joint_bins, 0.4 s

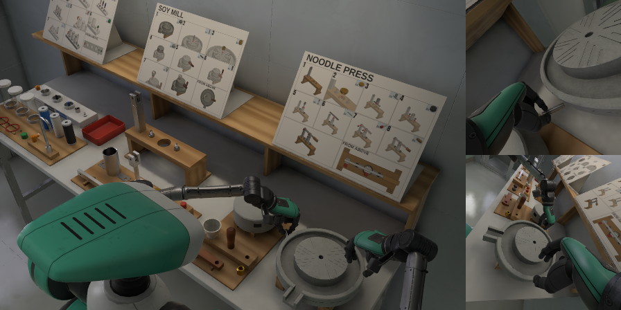R joints 86 65 -61 85 113 -79 -50, 547 -289 176, 2 5 -100, 35 94 6, 36, tips 15 21 125, 23 72 126, 6 73 125, -10 40 66, -21 39 59. L joints 80 22 -72 78 58 -56 16, 631 -24 43, 5 -3 -100, -77 63 -6, 1, tips 15 -35 124, 16 -57 126, 6 -45 63, -10 -42 56, -21 -41 51. Torso joints 197. Base. Camera -216 -482 1120, 61 48 -63, 63 -78 0

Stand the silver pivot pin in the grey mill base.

128 128 128 128 128 128 128 95 128 128 128 128 128 128 128 128 128 128 128 128 128 128 128 132 134 126 140 116 131 121 0 128 128 128 128 128 128 128 128 128 128 128 128 128 128 128 128 128 128 128
